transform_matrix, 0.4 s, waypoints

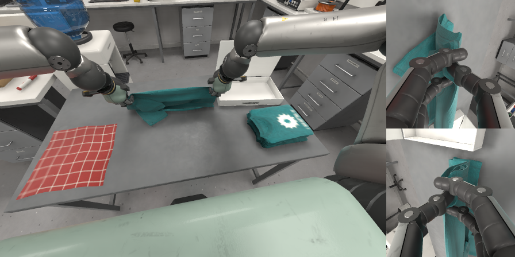R 610 -205 918, 57 -1 -82, -82 -1 -57, 0, tips 0 -4 142, 23 -11 140, 0 11 148, -23 -3 143. L 606 202 930, 58 0 -82, 82 0 58, 0, tips 0 3 144, 23 12 140, 0 -14 149, -23 0 144. Base. Head -10 55. Camera 126 -13 1317, 56 -10 -82, -17 -98 0
right matrix: 0.001 -0.819 0.574 0.610 -1.000 -0.006 -0.006 -0.205 0.009 -0.574 -0.819 0.918; gripper: 0.000; thumb: 0.000 -0.004 0.142; index: 0.023 -0.011 0.140; middle: 0.000 0.011 0.148; ring: -0.023 -0.003 0.143
left matrix: 0.004 0.817 0.577 0.606 1.000 -0.002 -0.004 0.202 -0.002 0.577 -0.817 0.930; gripper: 0.000; thumb: 0.000 0.003 0.144; index: 0.023 0.012 0.140; middle: 0.000 -0.014 0.149; ring: -0.023 0.000 0.144
base: 0.000 0.000 0.000
head: -0.174 0.961

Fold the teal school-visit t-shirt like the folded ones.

right matrix: 0.001 -0.820 0.573 0.582 -1.000 -0.005 -0.006 -0.205 0.008 -0.573 -0.820 0.883; thumb: 0.000 0.014 0.131; index: 0.023 -0.012 0.139; middle: 0.000 -0.008 0.140; ring: -0.023 -0.008 0.140
left matrix: 0.003 0.818 0.576 0.578 1.000 -0.001 -0.004 0.202 -0.003 0.576 -0.818 0.895; thumb: 0.000 -0.018 0.130; middle: 0.000 0.007 0.140; ring: -0.023 0.008 0.140
